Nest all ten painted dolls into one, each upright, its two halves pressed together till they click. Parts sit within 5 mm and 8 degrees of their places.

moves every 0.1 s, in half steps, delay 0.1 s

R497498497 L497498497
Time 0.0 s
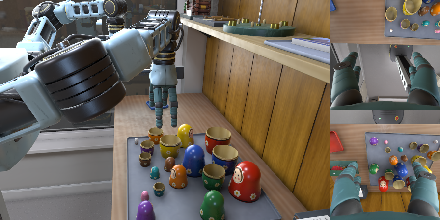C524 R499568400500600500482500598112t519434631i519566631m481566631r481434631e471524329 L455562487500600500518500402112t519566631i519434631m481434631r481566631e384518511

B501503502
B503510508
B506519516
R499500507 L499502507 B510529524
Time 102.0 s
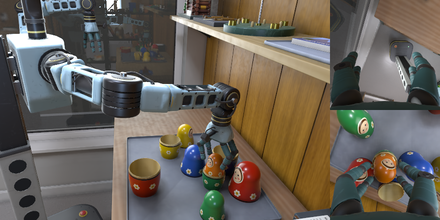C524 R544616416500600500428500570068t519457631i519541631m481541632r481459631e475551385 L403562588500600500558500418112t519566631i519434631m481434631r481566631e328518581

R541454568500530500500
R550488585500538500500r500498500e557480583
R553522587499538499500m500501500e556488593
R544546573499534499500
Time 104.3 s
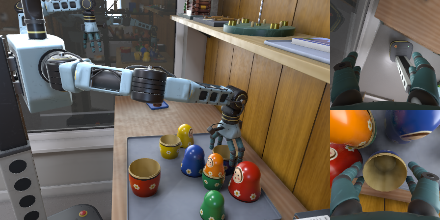C524 R558627438500600500456500590097t519443631i519557631m481557631r481443631e489553409 L403562589500600500558500418112t519566631i519434631m481434631r481566631e328518581

Rt500506500i500494500m500494500r500506500
Rt500502500i500498500m500498500r500502500
Rt500505500i500491501m500492501r500508501
Rt500505500i500495500m500495500r500505500
hold
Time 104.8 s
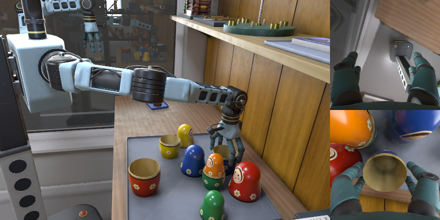C524 R558627438500600500456500590087t519448631i519552632m481552632r481448632e489553409 L403562589500600500558500418112t519566631i519434631m481434631r481566631e328518581

Rt500501500i500501500m500501500r500499500
Rt500504501i500493501m500493501r500506501
Rt500508501i500485501m500485501r500513501
R497496500t500512500i500481500m500480500r500518500
R496480502t500511500m500482500
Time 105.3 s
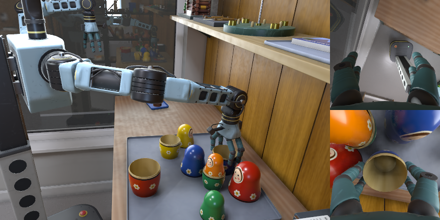C524 R558627438500600500456500590082t519451631i519549632m481549632r481451632e489553409 L403562589500600500558500418112t519566631i519434631m481434631r481566631e328518581

R493458504
R486430506
R478408506e491464475
R465392505e482456464
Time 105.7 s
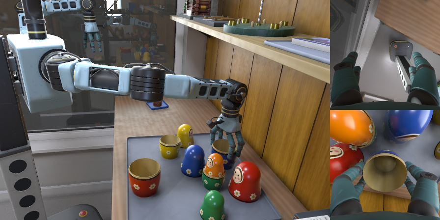C524 R556617439500600500456500590081t519451631i519549632m481549632r481451632e488550406 L403562589500600500558500418112t519566631i519434631m481434631r481566631e328518581

R452388499e477462454
R433400487
R414422475
R398452457
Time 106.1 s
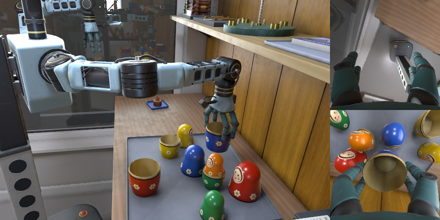C524 R546599437501600500456500590081t519451631i519549632m481549632r481451632e482545395 L403562589500600500558500418112t519566631i519434631m481434631r481566631e328518581

R389478443
R390496430
R398508421
R414526419
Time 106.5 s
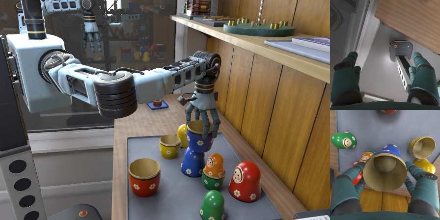C524 R528597426501600500456500590081t519451631i519549632m481549632r481451632e468552379 L403562588500600500558500418112t519566631i519434631m481434631r481566631e328518581

R431548419e420550448
R449578425
R465600435
R478606447
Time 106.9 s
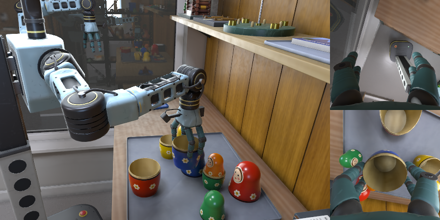C524 R518609413501600501456500590081t519451631i519549632m481549632r481451632e455559370 L403562588500600500558500418112t519566631i519434631m481434631r481566631e328518581

R486598457
R493576469
R496554480
R497536489
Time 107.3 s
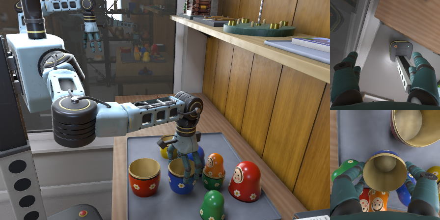C524 R517624407500600500456499590081t519451631i519549632m481549632r481451632e451560369 L403562589500600500558500418112t519566631i519434631m481434631r481566631e328518581

R497524494
R499514499
hold
hold
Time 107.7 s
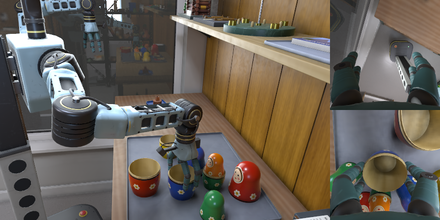C524 R517627407500600500456500590081t519451631i519549631m481549631r481451631e451560369 L403562589500600500558500418112t519566631i519434631m481434631r481566631e328518581

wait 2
R497502500t500505501i500492501m500491501r500508501
R497500500t500499500i500499500m500499500r500499500
Rt500498500i500502500m500502500r500498500
R499496499t500496500i500504500m500504500r500496500
R499484499t500494500i500506500m500506500r500495500
R499468499m500506500r500495500e496508499
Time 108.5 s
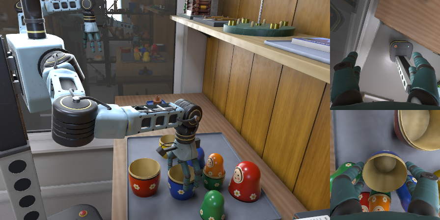C524 R517627407500600500456500590086t519448631i519551631m481552631r481448631e451560369 L403562589500600500558500418112t519566631i519434631m481434631r481566631e328518581

R503450494m500503500r500498500
R512442484t499500500
R534454463
R556474443
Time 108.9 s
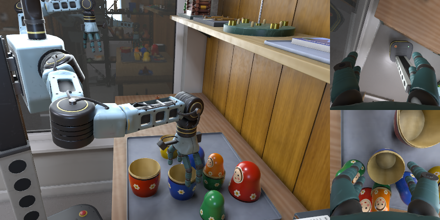C524 R517620406500600500456500590095t519444631i519555631m481556631r481444631e451561369 L403562589500600500558500418112t519566631i519434631m481434631r481566631e328518580

R570494428
R572504423
R565508427
R557508436
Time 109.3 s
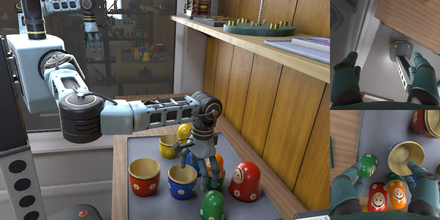C524 R530618393499600501456499590095t518444631i519555631m481556631r481444631e458557372 L403562589500600500558500418112t519566631i519434631m481434631r481566631e328518581

R542508452
R531506466497502497500
R516504480
R505500491
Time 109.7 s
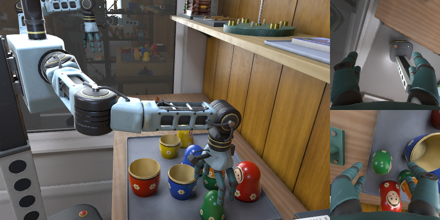C524 R538619385499600501456499590095t518444631i519555631m481556631r481444631e463556375 L403562588500600500558500418112t519566631i519434631m481434631r481566631e328518581

hold
hold
hold
hold
hold
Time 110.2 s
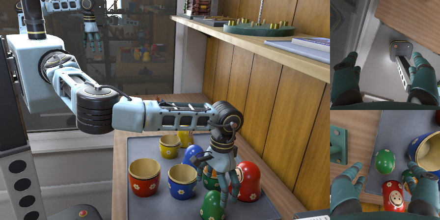C524 R538619384500600500456500590095t518444631i519555631m481556631r481444631e463556375 L403562588500600500558500418112t519566631i519434631m481434631r481566631e328518580

R497518500t500512500i500489500m500489500r500511500
R497538500
R499556499t500511500i500489500m500489500r500511500
R499560499i500490500m500490500r500510500
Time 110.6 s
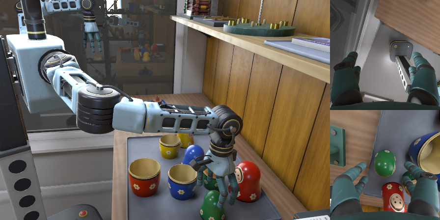C524 R538625384500600500456500590074t518456631i519546631m481547632r481454632e463555375 L403562588500600500558500418112t519566631i519434631m481434631r481566631e328518580

R499550499t500505500i500496500m500496500r500504500
R497534500t500505500i500496500m500496500r500504500
R497516500i500497500m500496500r500503500
Rt500503500i500494500m500494500r500506500
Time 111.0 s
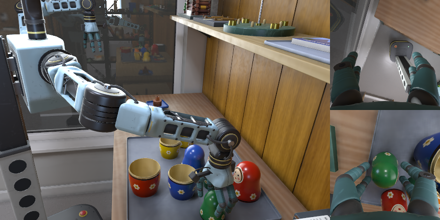C524 R538632384500600500456500590063t518461631i519540632m481541632r481460632e465555376 L403562588500600500558500418112t519566631i519434631m481434631r481566631e328518580

Rt500501500i500498500m500497500r500502500
Rt500504499i500495499m500495499r500505499
Rt500499500i500501500m500500499r500500499
Rt500505500i500495500m500495500r500505500
Rt500505500i500495500m500495500r500505500
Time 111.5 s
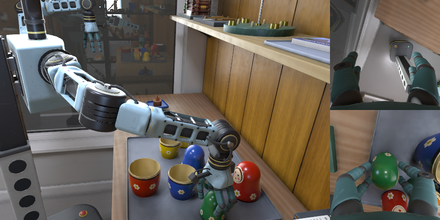C524 R538632384500600500456500590057t518463631i519536631m481536631r481464631e465555376 L403562588500600500558500418112t519566631i519434631m481434631r481566631e328518580

hold
Rt500505500i500495500m500495500r500505500
Rt500505500i500495500m500495500r500505500
Rt501500500i500499500m500499500r500501500
Rt500506499i500489498m500490498r500510498
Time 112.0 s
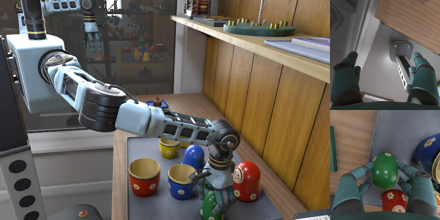C524 R538632384500600500456500590045t519470631i519531631m481531631r481469631e465555376 L403562588500600500558500418112t519566631i519434631m481434631r481566631e328518580

Rt500512497i500480495m500480495r500519495
R497496500t500516496i500474492m500474492r500526492
R497482500
R497462500
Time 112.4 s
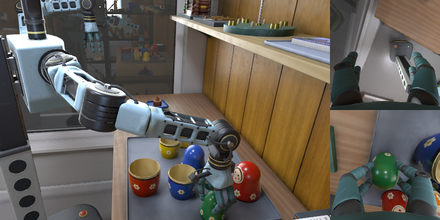C524 R538632384500600500456500590041t519471630i519529631m481529631r481471631e465555376 L403562588500600500558500418112t519566631i519434631m481434631r481566631e328518580

R497436500
R499414501m500477493
R499392504
R499380513
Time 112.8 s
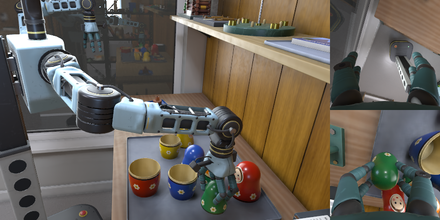C524 R538618384500600500456500590041t519471630i519529631m481529631r481471631e462555375 L403562588500600500558500418112t519566631i519434631m481434631r481566631e328518580

R504386542
R511402573
R516426603
R520448617
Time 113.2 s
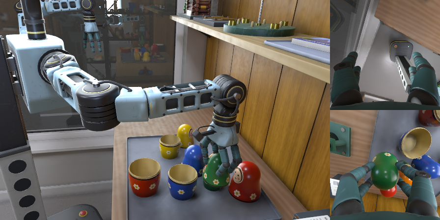C524 R540601395500600500456500590041t519471630i519529631m481529631r481471631e466553377 L403562588500600500558500418112t519566631i519434631m481434631r481566631e328518580

R518470613
R515486601
R508502573e528484532
R506512546e516488521
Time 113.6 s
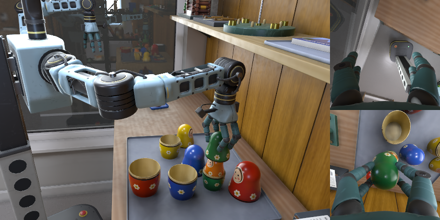C524 R544597413500600499456501590041t519471630i519529631m481529631r481471631e473550384 L403562589500600500558500418112t519566631i519434631m481434631r481566631e328518580

R502512524i501477493m501477493r501524493e509492511
hold
hold
hold
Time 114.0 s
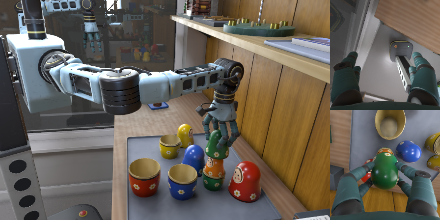C524 R544599416500600500456500590041t519471630i519529631m481529631r481471631e474549385 L403562589500600500558500418112t519566631i519434631m481434631r481566631e328518581

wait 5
R496512499
R496526499
R496544499
R497556500i501477493m501477494r501524493
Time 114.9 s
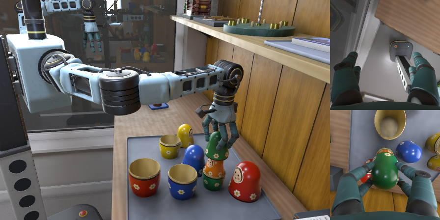C524 R544601416500600500456500590041t519471630i519529631m481529631r481471631e474549385 L403562589500600500558500418112t519566631i519434631m481434631r481566631e328518581

R497562500i501477493m501477494r501524493
R499558499i501477493m501477494r501524493
R499546499i501477493m501477493r501524493
R497534497t499514497i501477493m501477493r501524493
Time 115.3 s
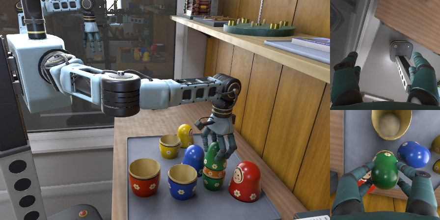C524 R544613416500600500456500590041t519471630i519529631m481529631r481471631e474551385 L403562589500600500558500418112t519566631i519434631m481434631r481566631e328518581

R497524500i502477493m502477493r502524493
R497518500i502477493m502478493r502524493
R497514500i502477493m502478493r502523493
R497514500i502477493m502478493r502523493
